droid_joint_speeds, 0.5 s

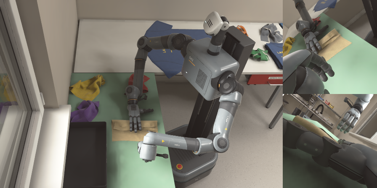R joints 30 61 -75 103 -9 10 56, 466 -53 738, 17 40 -90, 37 82 44, 96, tips 124 2 32, 34 146 92, 6 153 101, -22 145 97. L joints 41 45 -28 84 95 -98 -80, 557 212 846, 0 0 -100, 41 91 0, 41, tips 17 -18 123, 26 -75 125, 6 -75 124, -15 -75 121. Torso joints 608. Base. Camera 1052 847 2133, -39 -58 -72, -87 48 8

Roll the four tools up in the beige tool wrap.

[0.04, -0.05, -0.03, -0.03, 0.00, -0.03, 0.01, 0.00, 0.000, 0.000, 0.000, 0.000, 0.000, 0.000, 0.000, 0.000, 0.000, 0.000, 0.000, 0.000, 0.00, 0.00, 0.00, 0.00, 0.00, 0.00, 0.00, 0.57, 0.000, 0.000, 0.000, 0.000, 0.000, 0.000, 0.000, 0.000, 0.000, 0.000, 0.000, 0.000, 0.000, 0.000, 0.000, 0.000]
